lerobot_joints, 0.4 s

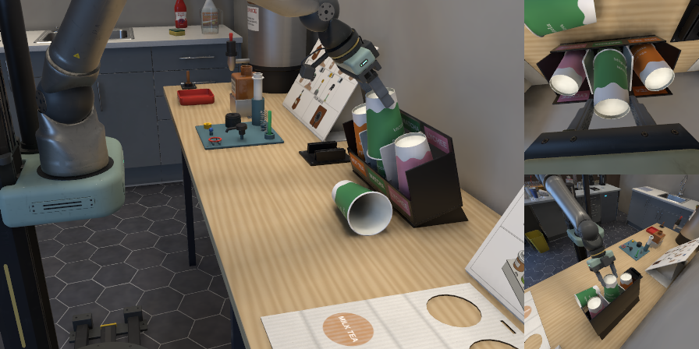R joints 60 36 54 93 -33 28 2, 673 -204 231, 63 0 -78, 0 100 0, 61. Torso joints 521. Camera 180 -1163 502, 23 89 -39, 97 -25 0
{"j1.pos": 59.6, "j2.pos": 36.2, "j3.pos": 53.8, "j4.pos": 92.9, "j5.pos": -32.5, "j6.pos": 28.4, "j7.pos": 2.3, "grip.pos": 55, "t1.pos": 520.7}

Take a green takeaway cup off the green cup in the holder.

{"j1.pos": 63.2, "j2.pos": 33.4, "j3.pos": 57.7, "j4.pos": 92.4, "j5.pos": -29.3, "j6.pos": 32.0, "j7.pos": 0.0, "grip.pos": 55, "t1.pos": 520.7}
